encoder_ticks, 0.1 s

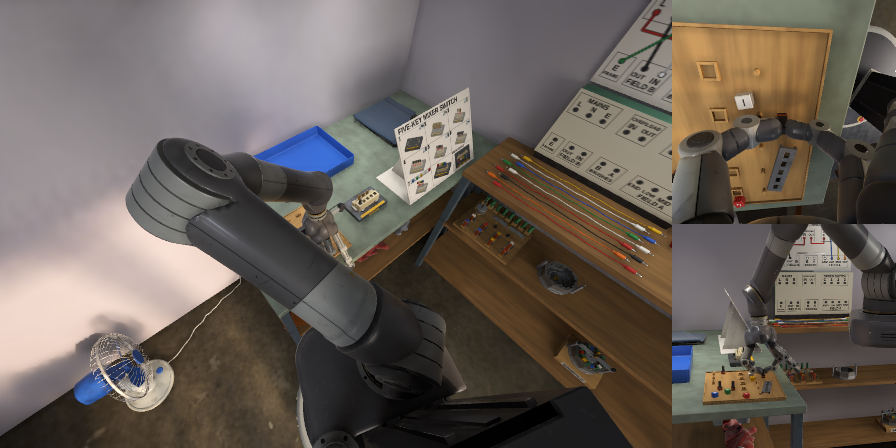R joints -54 51 -56 126 49 53 102, 465 38 30, -8 -2 -100, -95 -31 8, 2, tips 0 -14 157, 30 118 162, 0 11 159, -30 119 162. Torso joints 770. Camera 20 135 830, 54 -18 -82, -31 -95 0
1432,2625,1416,3484,2605,2646,3206,2,0,-14,157,30,118,162,0,11,159,-30,119,162,770

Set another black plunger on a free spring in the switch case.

1452,2612,1394,3467,2559,2671,3199,0,0,-11,156,30,110,169,0,5,156,-30,110,168,770
